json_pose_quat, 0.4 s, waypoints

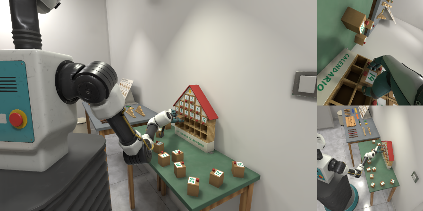R 665 -417 135, 57 -77 -28, 81 59 2, 47, tips 15 15 124, 24 77 125, 6 77 125, -10 43 56, -22 42 51. Base. Camera -440 -421 506, 96 12 -24, 12 -99 -2
{"arm": {"position": [0.665, -0.417, 0.135], "rotation": [0.538, 0.369, 0.710, -0.265], "gripper": 0.047, "thumb": [0.015, 0.015, 0.124], "index": [0.024, 0.077, 0.125], "middle": [0.006, 0.077, 0.125], "ring": [-0.010, 0.043, 0.056], "little": [-0.022, 0.042, 0.051]}, "base": [0.000, 0.000, 0.000]}

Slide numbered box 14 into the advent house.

{"arm": {"position": [0.639, -0.396, 0.138], "rotation": [0.533, 0.384, 0.702, -0.276], "gripper": 0.053, "thumb": [0.015, 0.013, 0.124], "index": [0.023, 0.081, 0.125], "middle": [0.006, 0.081, 0.125], "ring": [-0.010, 0.042, 0.063], "little": [-0.022, 0.040, 0.056]}}
